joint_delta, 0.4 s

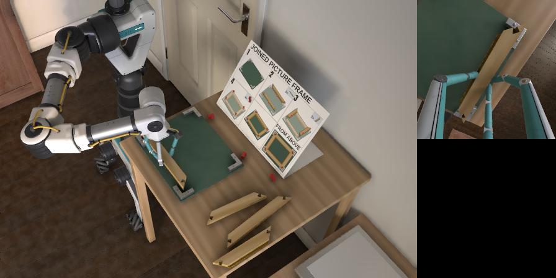R joints 90 42 -76 111 -94 98 -24, 479 -99 901, 6 2 -100, 3 -100 -2, 27, tips 0 -29 199, 9 12 196, -9 12 196. Torso joints 267. Base. Camera 1371 -480 2322, -50 32 -81, 53 85 1

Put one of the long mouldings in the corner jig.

R488508497510490487501485t500518495i494490496m506490496 B500500500
